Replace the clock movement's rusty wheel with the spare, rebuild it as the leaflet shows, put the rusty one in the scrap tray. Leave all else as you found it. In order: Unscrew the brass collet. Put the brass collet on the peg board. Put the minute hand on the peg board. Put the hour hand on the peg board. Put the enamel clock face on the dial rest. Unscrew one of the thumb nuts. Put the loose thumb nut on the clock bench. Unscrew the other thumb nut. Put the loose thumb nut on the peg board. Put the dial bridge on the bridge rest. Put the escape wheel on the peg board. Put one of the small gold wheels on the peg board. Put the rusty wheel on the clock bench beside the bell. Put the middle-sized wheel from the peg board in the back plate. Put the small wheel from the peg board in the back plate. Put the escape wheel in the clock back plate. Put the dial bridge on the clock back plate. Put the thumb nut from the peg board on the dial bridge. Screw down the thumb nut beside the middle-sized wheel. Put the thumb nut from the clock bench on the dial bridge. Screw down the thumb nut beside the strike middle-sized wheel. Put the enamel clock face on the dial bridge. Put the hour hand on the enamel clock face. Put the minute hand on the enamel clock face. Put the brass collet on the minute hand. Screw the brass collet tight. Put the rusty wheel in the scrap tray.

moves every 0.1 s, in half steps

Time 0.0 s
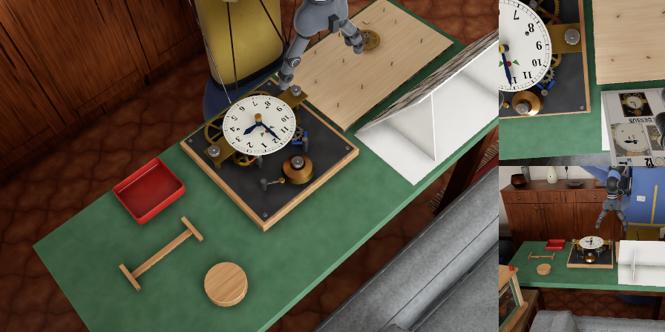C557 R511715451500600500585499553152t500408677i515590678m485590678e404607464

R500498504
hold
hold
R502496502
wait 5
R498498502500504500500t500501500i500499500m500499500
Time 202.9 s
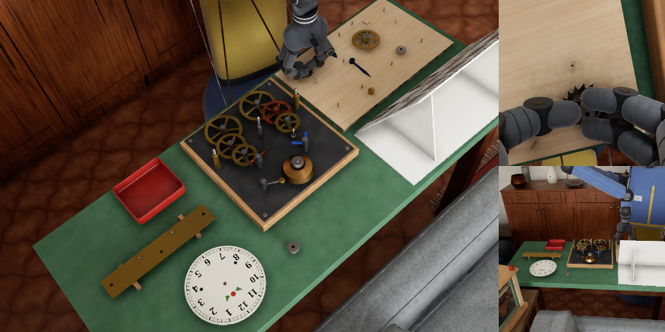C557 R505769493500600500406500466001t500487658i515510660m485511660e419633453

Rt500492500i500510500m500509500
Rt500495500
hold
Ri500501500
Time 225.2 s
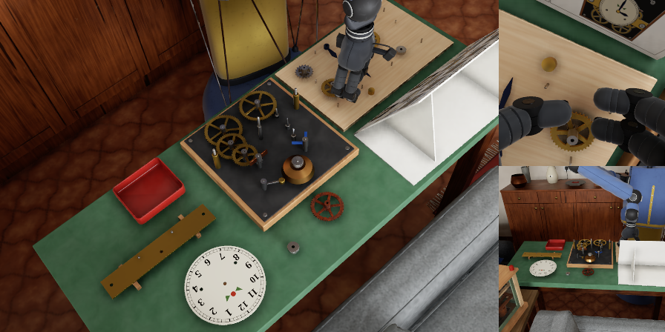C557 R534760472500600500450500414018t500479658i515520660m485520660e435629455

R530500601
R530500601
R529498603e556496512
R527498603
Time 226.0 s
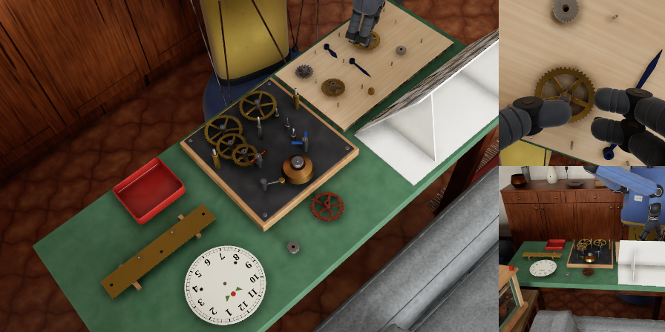C557 R546760513500600500450500414018t500479658i515520660m485520660e463628461

R514500553
R509498528
hold
hold
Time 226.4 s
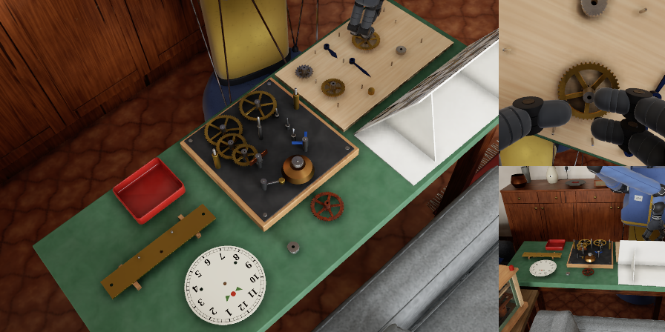C557 R548760520500600500450500414018t500479658i515520660m485520660e468627464

hold
hold
hold
R500514500
R500530496
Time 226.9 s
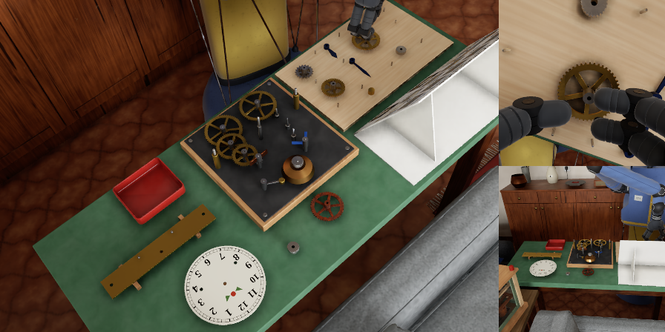C557 R548761519500600501450500414018t500479658i515520660m485520660e468628463

R502534496
R502528500
R500518504
R500508504
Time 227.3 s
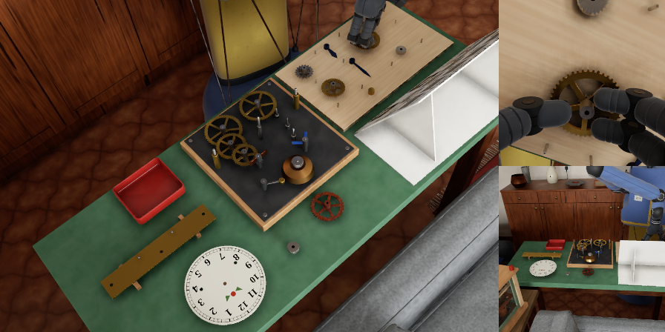C557 R548768519500600501450501414018t500479658i515520660m485520660e470633461

R500502502
R500502502
hold
hold
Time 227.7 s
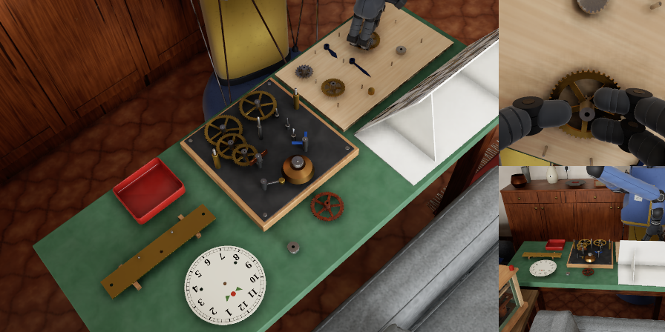C557 R548769519500600501450501414018t500479658i515520660m485520660e470634461

hold
Rt500506500i500495500m500495500
hold
hold
Rt500504500i500495500m500495500
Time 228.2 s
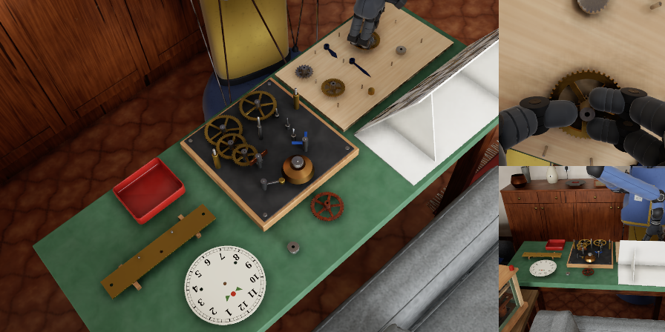C557 R548769519500600501450500414008t500485658i515515660m485515660e470634461

Ri500495500m500495500
Rt500503500
Rt500504500i500495500m500495500
Rt500499500i500495500m500495500
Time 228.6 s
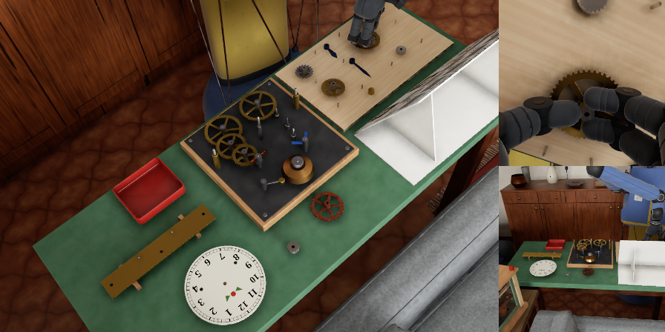C557 R548769519500600501450500414001t500487659i515511660m485511660e470634461

R502498502t500500499i500500499m500499499
Ri500500499
Rt500502499
Rt500503499i500498499m500498499
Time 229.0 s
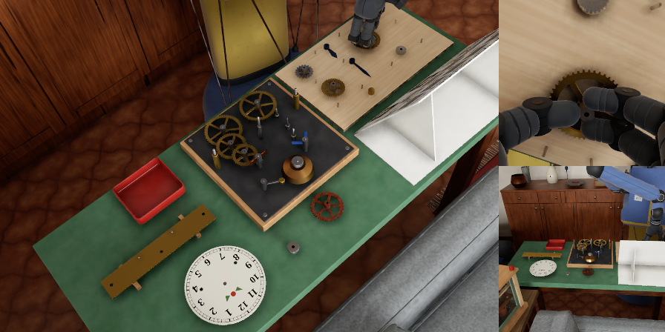C557 R548769519500600501450501414001t500487658i515510660m485510660e471634461

hold
hold
hold
hold
hold
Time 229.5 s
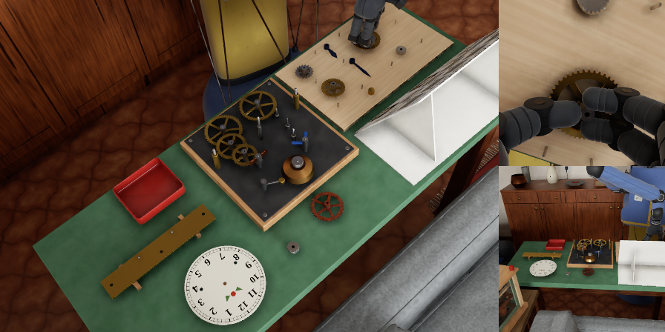C557 R548769519500600501450501414000t500488658i515510659m485510660e471634461

R500500502
R500502502
hold
R502502502i500499500m500499500
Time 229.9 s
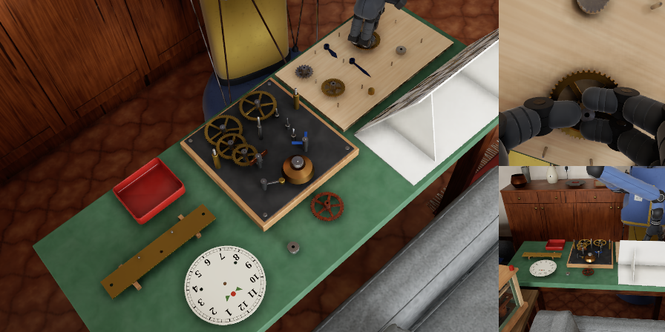C557 R548769519500600501450500414000t500488658i515509659m485509659e471634461

hold
R500500502
R500486502
R500472502
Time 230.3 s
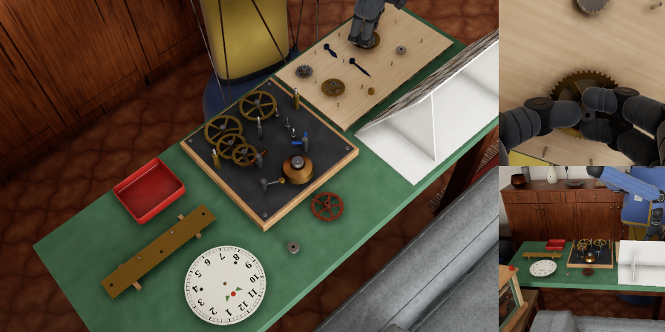C557 R548768519500600500450500414000t500488658i515509660m485509660e470634461

R502462502
R500458500
R490460492e472472505
R479464479
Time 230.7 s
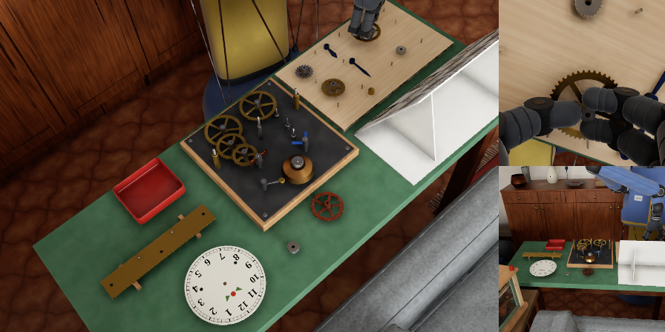C557 R546760518500600500450500414000t500488658i515509660m485509660e466628463

R460468460
R442472443
R435474435
R435474433e398488488
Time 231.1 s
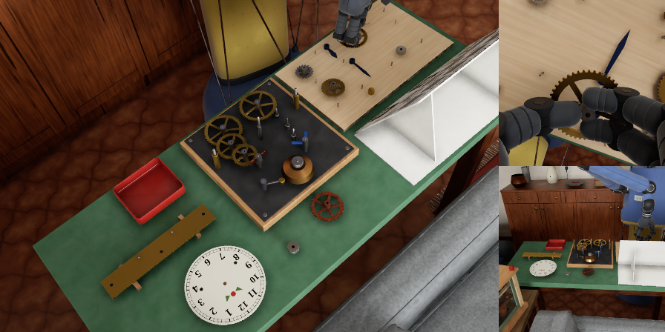C557 R535754506501600501450501414000t500488658i515509660m485509660e447625459

R433472433e398486494
R433472433e398490495
R433472433e400494498
R433474433e402498502
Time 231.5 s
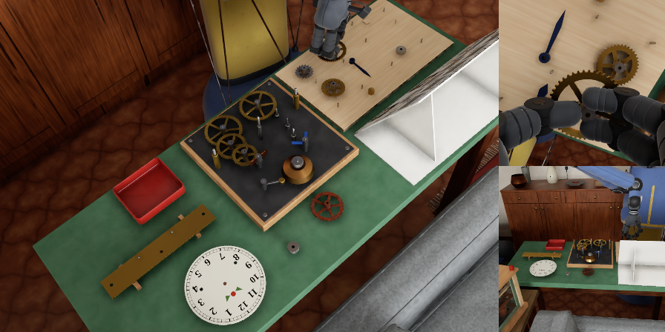C557 R520749490501600501450501414000t500488658i515509660m485509660e424622458

R435474433e406498506
R435474433e408500508
R433474433e411502510
R433478433e415504512
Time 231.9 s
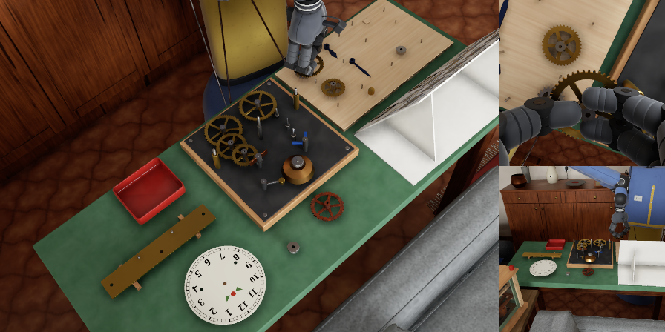C557 R506744477501600501450501414000t500488658i515509660m485509660e402622460

R433486433e419510510
R435490433e427514511
R446492446e442512509
R460496460
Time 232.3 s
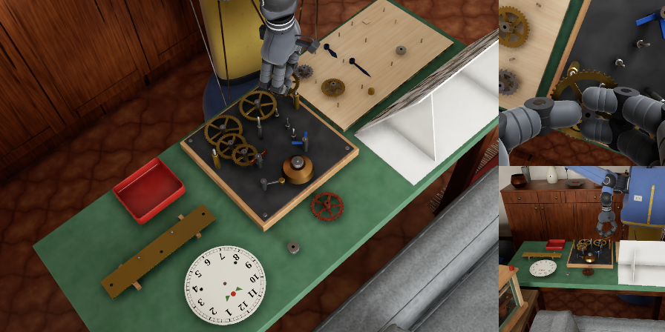C557 R491742462501600501450501414000t500488658i515509660m485509660e386624463

R477514475
R488534489
R496546498
R500546502
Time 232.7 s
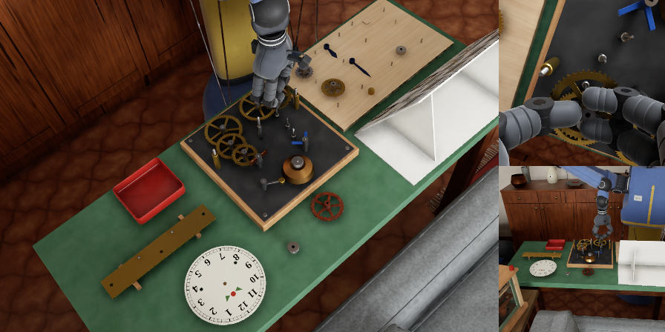C557 R486747456500600501450501414000t500488658i515509660m485509660e384629461

R502536504
R500526504e502514492
R500512504
hold
